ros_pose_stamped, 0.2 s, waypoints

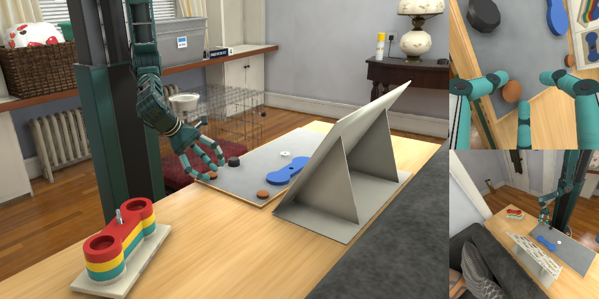R 351 -15 41, 66 25 -71, 63 -69 36, 49, tips 0 -33 153, 28 16 152, -28 16 152. Base. Camera 1026 -680 490, -63 67 -38, 74 67 -5
pose: {position: {x: 0.3512, y: -0.0146, z: 0.0411}, orientation: {x: 0.835, y: 0.395, z: 0.382, w: 0.032}}
gripper: {position: 0.0486}
thumb: {thumb_x: 0.0000, thumb_y: -0.0330, thumb_z: 0.1526}
index: {index_x: 0.0280, index_y: 0.0162, index_z: 0.1524}
middle: {middle_x: -0.0281, middle_y: 0.0162, middle_z: 0.1524}
base: {forward: 0.0000, left: 0.0000, turn_left: 0.000}

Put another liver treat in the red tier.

pose: {position: {x: 0.3508, y: -0.0136, z: 0.0335}, orientation: {x: 0.835, y: 0.395, z: 0.382, w: 0.033}}
gripper: {position: 0.0487}
index: {index_x: 0.0278, index_y: 0.0160, index_z: 0.1526}
middle: {middle_x: -0.0287, middle_y: 0.0160, middle_z: 0.1524}
